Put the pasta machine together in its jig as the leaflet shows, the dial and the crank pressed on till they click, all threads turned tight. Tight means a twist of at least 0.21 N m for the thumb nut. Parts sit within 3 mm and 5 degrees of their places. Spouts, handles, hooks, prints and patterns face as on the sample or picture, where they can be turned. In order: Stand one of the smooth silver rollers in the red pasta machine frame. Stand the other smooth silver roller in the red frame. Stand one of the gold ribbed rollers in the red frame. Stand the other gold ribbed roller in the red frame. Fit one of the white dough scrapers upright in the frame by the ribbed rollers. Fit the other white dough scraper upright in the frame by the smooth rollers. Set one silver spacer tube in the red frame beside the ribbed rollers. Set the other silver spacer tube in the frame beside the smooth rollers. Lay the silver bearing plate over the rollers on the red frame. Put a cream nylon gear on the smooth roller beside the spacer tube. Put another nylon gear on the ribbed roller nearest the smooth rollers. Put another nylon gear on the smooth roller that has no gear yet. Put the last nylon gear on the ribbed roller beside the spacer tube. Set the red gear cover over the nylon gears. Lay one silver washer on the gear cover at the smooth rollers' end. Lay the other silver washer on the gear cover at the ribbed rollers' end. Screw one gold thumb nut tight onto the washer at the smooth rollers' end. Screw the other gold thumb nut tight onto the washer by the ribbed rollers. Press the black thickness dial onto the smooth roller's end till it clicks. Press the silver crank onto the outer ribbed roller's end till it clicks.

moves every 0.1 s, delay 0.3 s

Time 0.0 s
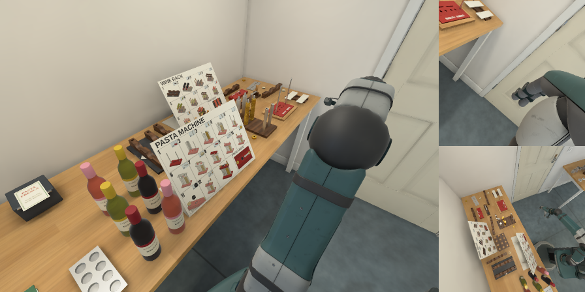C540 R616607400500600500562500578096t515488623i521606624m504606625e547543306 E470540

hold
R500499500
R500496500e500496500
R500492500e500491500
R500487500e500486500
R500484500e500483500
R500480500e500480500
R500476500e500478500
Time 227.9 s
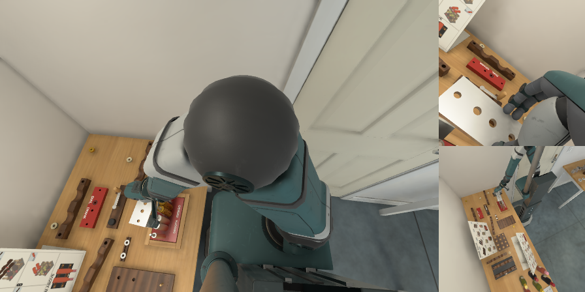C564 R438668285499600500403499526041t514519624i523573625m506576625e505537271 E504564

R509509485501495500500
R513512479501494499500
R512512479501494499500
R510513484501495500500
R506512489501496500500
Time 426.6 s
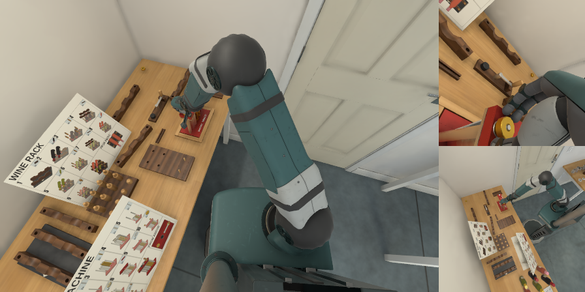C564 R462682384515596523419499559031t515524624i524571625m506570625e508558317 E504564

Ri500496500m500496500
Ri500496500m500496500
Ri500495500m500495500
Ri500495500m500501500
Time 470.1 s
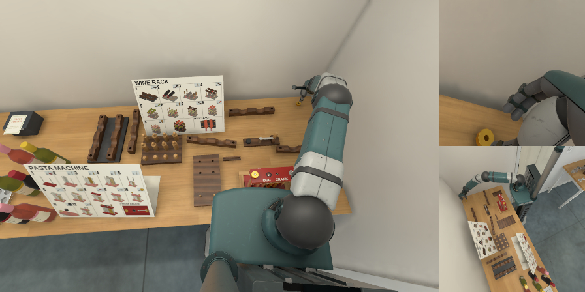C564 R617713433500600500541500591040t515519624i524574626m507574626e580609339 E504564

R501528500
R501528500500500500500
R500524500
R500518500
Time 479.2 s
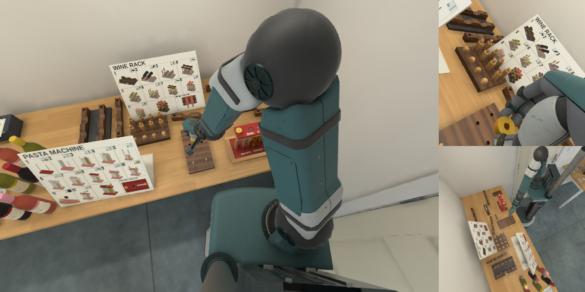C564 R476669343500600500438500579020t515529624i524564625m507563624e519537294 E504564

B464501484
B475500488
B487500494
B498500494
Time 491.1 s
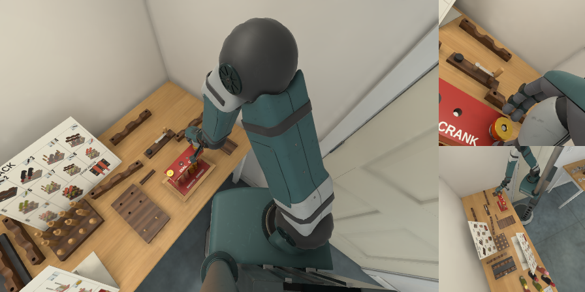C564 R476681341500600500438500578038t514520624i524572625m507572625e513544302 E504564

R491499498500498500500
R484499498500496500500
R482500501500496500500
R484500506
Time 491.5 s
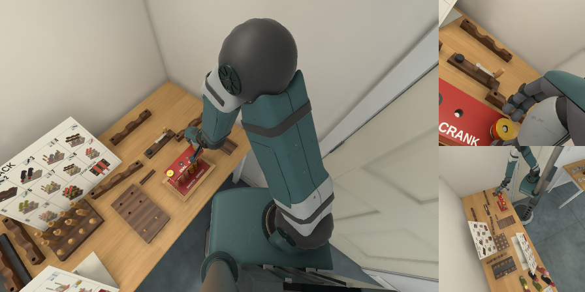C564 R475681341500600500437500577037t515521624i524572625m507572625e512544301 E504564

R488500512500500500500t500504500
R493500515500501500500t499505500
R500500516500503500500t497506499
R506500516500504500500t494506499
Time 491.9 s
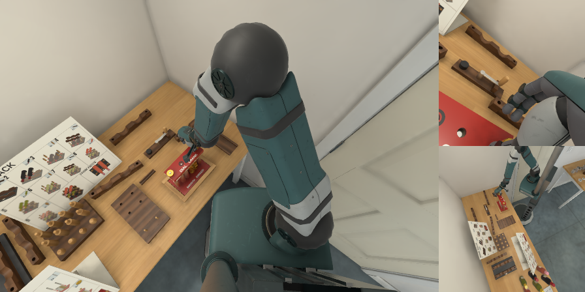C564 R469681343500600500434500575040t517517625i524572625m507572625e510545302 E504564

R513500513500504500500t492503499
R517500508500504500500t491499500
R517500501t493496500
R515501495500502500500t495495501
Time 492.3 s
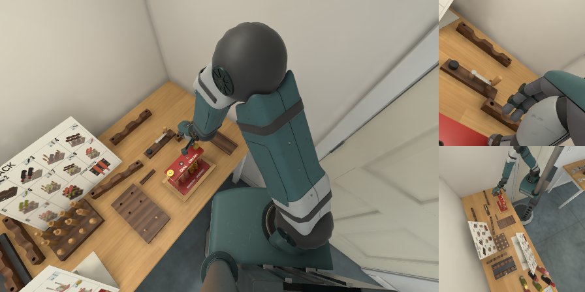C564 R470681349500600500438500578031t518527624i524572625m507572625e511546304 E504564

R511501490500500500500t501496501
R507500486500499500500t503496501
R500500484500497500500t504498500
R494500485500496500500t504498500
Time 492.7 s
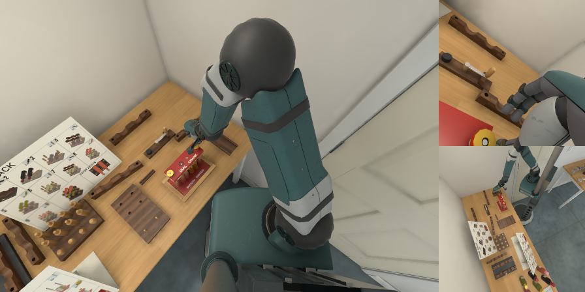C564 R476681348500600500440500580035t511523624i524572625m507572625e513545304 E504564

R489500488500496500500t505499500
R485500493500496500500t506501500
R483500499500497500500t506503500
R484500505500498500500t505505500
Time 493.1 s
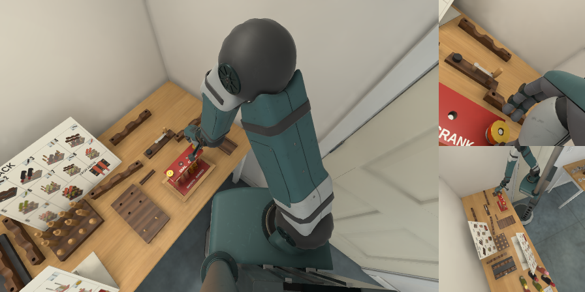C564 R474681342500600500436500577039t512518624i524572625m507572625e512544302 E504564

R488499510t503506500
R493499514500501500500t500507499
R500500516500503500500
R505500516500504501500t496504499
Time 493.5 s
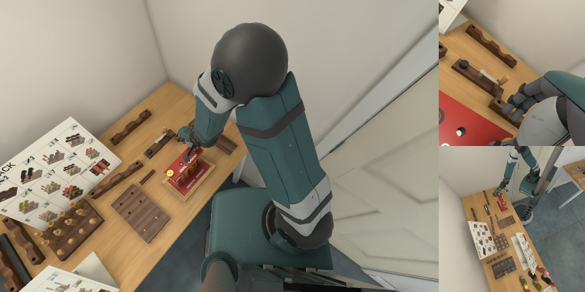C564 R469681343501600500434500575038t519520625i524572625m507572625e510545302 E504564

R512501513500504500500t493502500
R516501508500504500500t492499500
R517501501500503500500t492496501
R516500495500502500500t493493501
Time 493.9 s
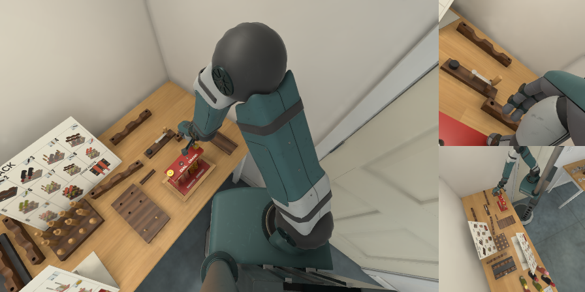C564 R470681349500600500438500578031t521527623i524572625m507572625e511546304 E504564

R512501489t496492501
R507501486500499500500t498491501
R500500484500497500500t501494501
R494500485500496500500
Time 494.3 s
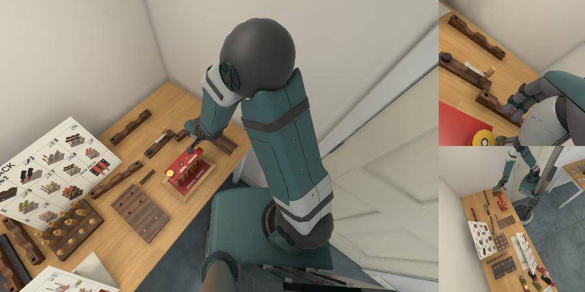C564 R476681348500600500440500580034t511524624i524572625m507572625e513545304 E504564

R489500488500496500500t503499500
R486500493500496500500t503501500
R484500499500497500500t504502500
R485500504500498500500t503504500
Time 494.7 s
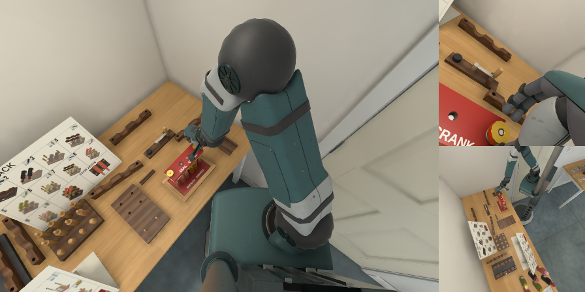C564 R474681342500600500437500577041t512517625i524572625m507572625e512544302 E504564

R488500510t503506499
R492500514500501500500t501508499
R499500517500503500500t499510499
R505499517500504501500t496509499
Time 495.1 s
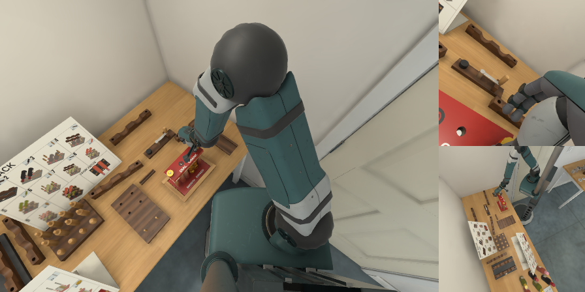C564 R469681343500600500434500575043t517514625i524572625m507572625e510545302 E504564

R512500513500504500500t492507499
R517501508500504500500t491502500
R517501501t492498500
R516500496501502500500t494495501
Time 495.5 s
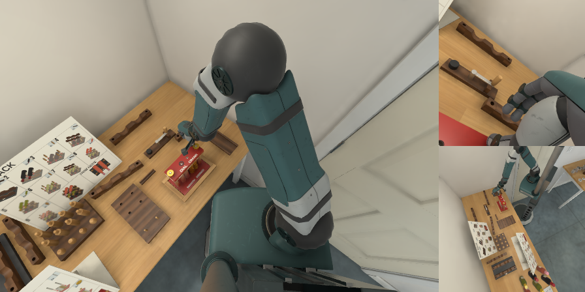C564 R470681349500600500438500578030t519527623i524572625m507572625e511546304 E504564

R511500491t498495501
R507500487500499500500t500494501
R502500483500497500500t503496500
R499500481500497500500t504497500
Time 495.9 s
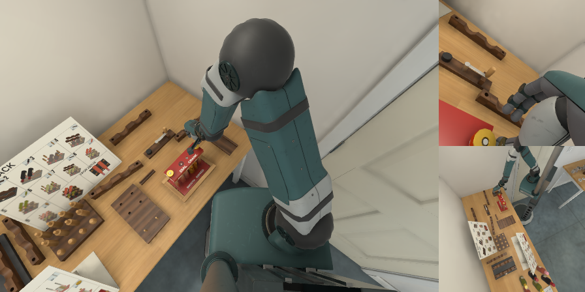C564 R476681348500600500440500580033t511525624i524572625m507572625e513545304 E504564

R498500486500498500500t505499500
Rt504500500
Rt501500500
R500500500
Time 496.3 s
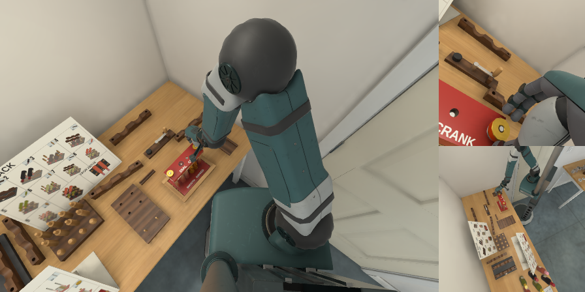C564 R476681342500600500437500578037t514521624i524572625m507572625e513544302 E504564

Rt499501500
hold
hold
R500500499
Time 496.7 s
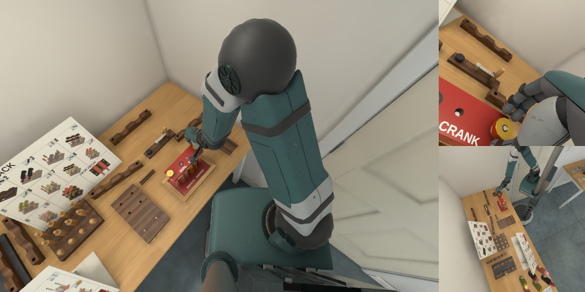C564 R476681341500600500437500578036t515521624i524572625m507572625e513544302 E504564

hold
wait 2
R492500500500498500500
R483500499500496500500
R481500502
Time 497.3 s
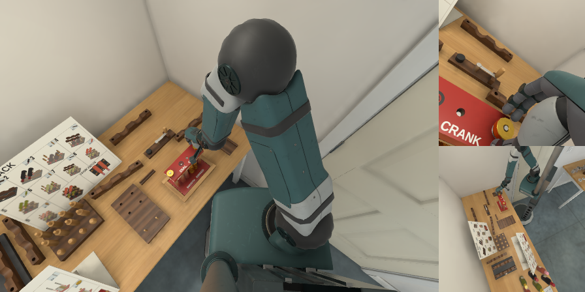C564 R476681341500600500437500578036t515522624i524572625m507572625e513544302 E504564

R484500507500498500500
R489500511
R493499514500501500500t499504500
R500500516500503500500t497506499
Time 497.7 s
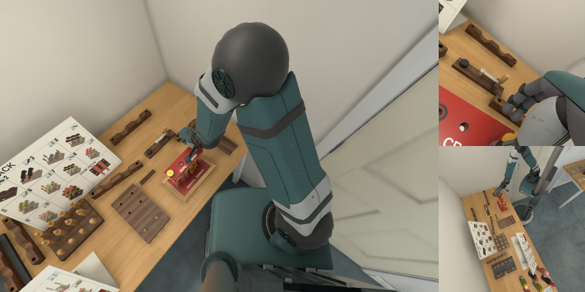C564 R470681342500600500434500575039t516518625i524572625m507572625e510545302 E504564

R506500517500504500500t495506499
R514500515500504500500t491505499
R518500510500504500500t490500500
R518501502500503500500t492496500
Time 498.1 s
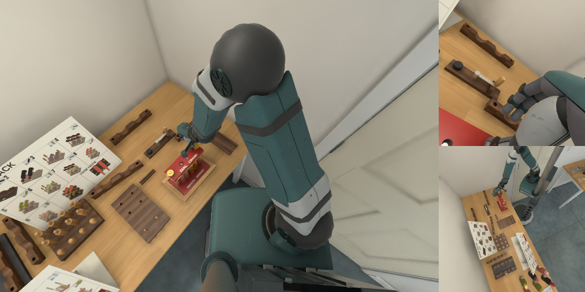C564 R469681348500600500437500577033t522524624i524572625m507572625e511546304 E504564

R515501496501502500500t497496501
R510500490t502497501
R505500487500499500500
R499500484500497500500t503499500
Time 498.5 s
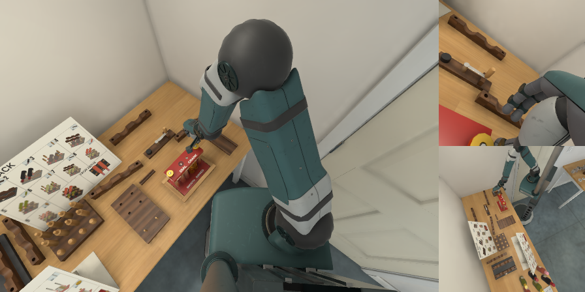C564 R475681349500600500441500580034t512524624i524572625m507572625e513546305 E504564

R493500483500496500500t503498500
R487500485500495500500t505498500
R483500490500495500500t507500500
R483500498t507503500
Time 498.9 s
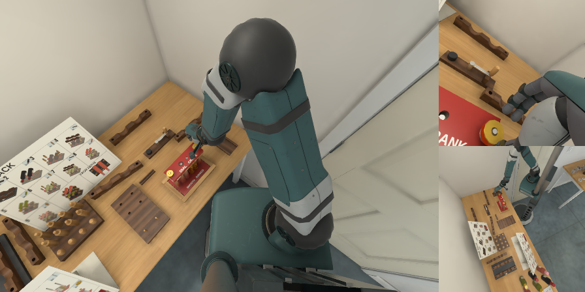C564 R475681343500600500438500578037t510520624i524572625m507572625e512545303 E504564

R484500504500498500500t504505500
R489500509500500500500
R495500514500501500500t500504500
R502500516500503500500t498501500
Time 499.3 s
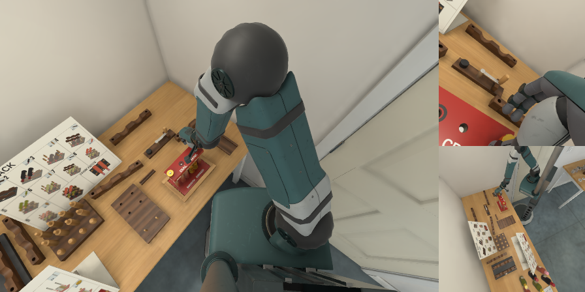C564 R469681342500600500434500575038t518519625i524572625m507572625e510545302 E504564

R507500517500504500500t496501500
R513500514500505500500t492500499
R518500510500505500500t491498500
R519500502t491495500
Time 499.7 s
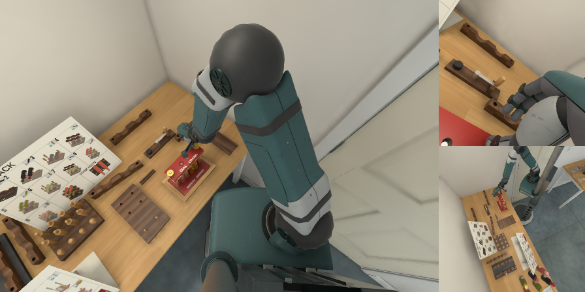C564 R469681348500600500437500577034t522524624i524572625m507572625e511546304 E504564

R516500496500502500500t493493500
R510500490t497494500
R505500486500499500500t502499500
R499500483500497500500t504501501
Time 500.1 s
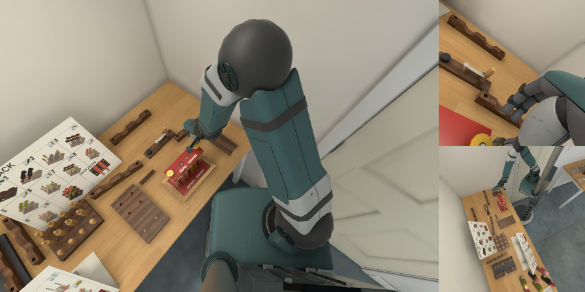C564 R475681350500600500441500580035t512522624i524572625m507572625e513546305 E504564

R493500484500495500500
R487500486500495500500
R483500491500495500500t505503500
R482500497500496500500t504504499
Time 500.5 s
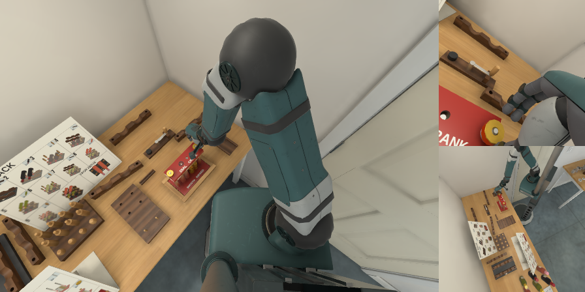C564 R475681343500600500438500578039t511519624i524572625m507572625e512545303 E504564

R484500504t504506499
R489500510
R495500514500502500500t500504500
R502500516500503500500
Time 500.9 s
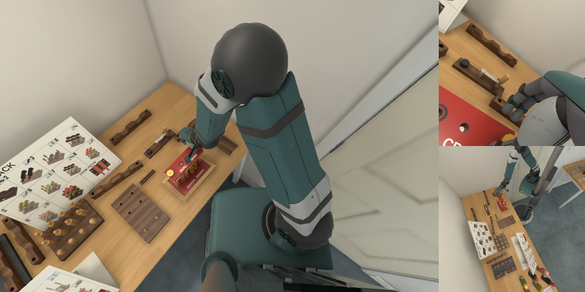C564 R469681342500600500434500575037t517520624i524572625m507572625e510545302 E504564

R507499517500504500500t496502500
R514500514500504500500t494500500
R518501510500505500500t491498500
R518501502t493495500
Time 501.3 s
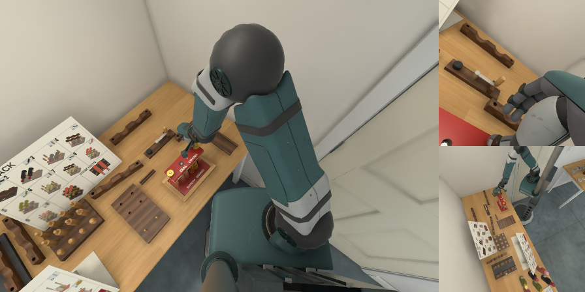C564 R469681348500600500437500577032t522525624i524572625m507572625e511546304 E504564

R516500496500502500500t495494500
R511500490t499495500
R505500486500499500500t502498501
R501500481500497500500
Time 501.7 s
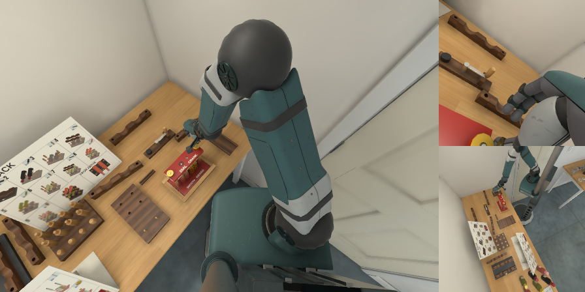C564 R475682349500600500441501580034t513523624i524572625m507572625e513546305 E504564

R498500480500496500500t503500500
R498500486t503501500
R499500494500499500500
hold
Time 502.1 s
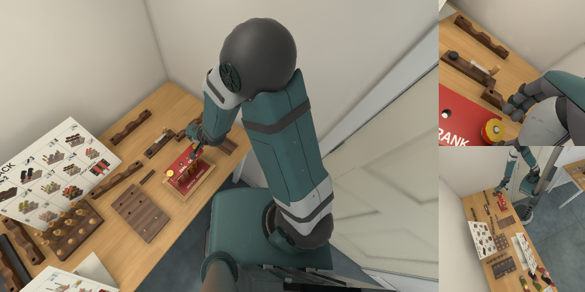C564 R476682343500600500438500579037t514521624i524572625m507572625e513544303 E504564

hold
R500501499501497499500t500503500i499499500m500499500
R500502498503494497500t500507499i499496500m499497500
R500502498504491496500t500503500i500498500m500499500
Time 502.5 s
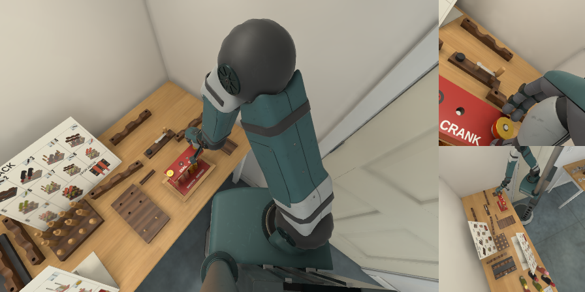C564 R476682341500600500437500578036t515521624i524572625m507572625e512544302 E504564

R499502498505489495500t500498500
R499501498507487494500i500501500
R499501498508486494500
R500501498508486494500i500501500
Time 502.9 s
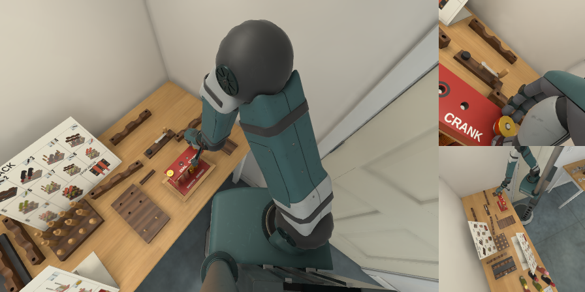C564 R476682341505600506429500570030t515525624i524570625m507571625e511545302 E504564

R500501497508486494500
R500502497507488495500i501501500
R500502498504492496500
R500502499502496497500
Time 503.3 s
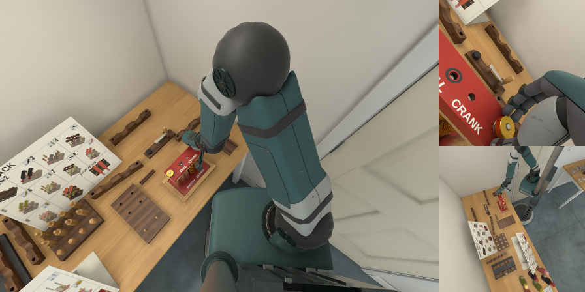C564 R476682341511598519416499555033t515523624i523571625m507571625e510545302 E504564

hold
Ri501501501
hold
Rt500505500i501497500m500495500
